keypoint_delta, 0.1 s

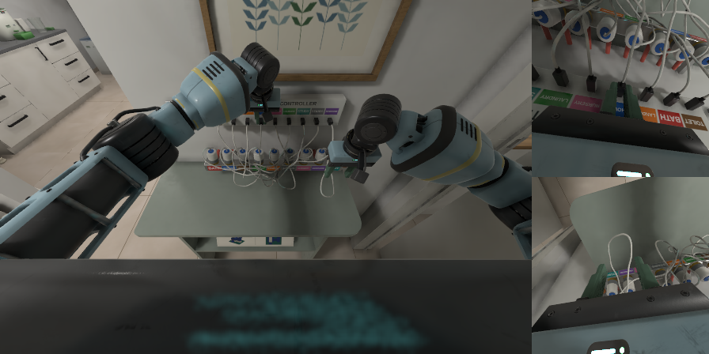R 211 394 341, 0 98 20, -100 0 -1, 50. L -15 343 538, -1 92 39, -100 -1 0, 13. Base. Head 0 51. Camera 605, 0 77 64, 100 0 0

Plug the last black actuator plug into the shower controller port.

R501502504500500500500500500 L500502507513498506488497506 B500500500 E500499
